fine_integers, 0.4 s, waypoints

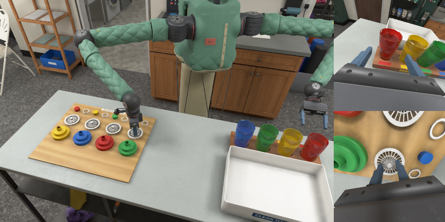R 547 -559 38, 0 0 -100, -100 1 0, 35. L 766 317 153, 85 -39 -34, -42 -91 0, 92. Base. Camera 1441 -554 987, -73 14 -67, 18 98 1
54729,-55862,3773,22053,-22334,-8,3548,76649,31654,15295,23341,-5155,16342,9200,0,0,0

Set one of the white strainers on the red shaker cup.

54642,-55855,3454,22049,-22343,22,948,76597,31679,15329,23320,-5137,16349,9200,-1,6,0
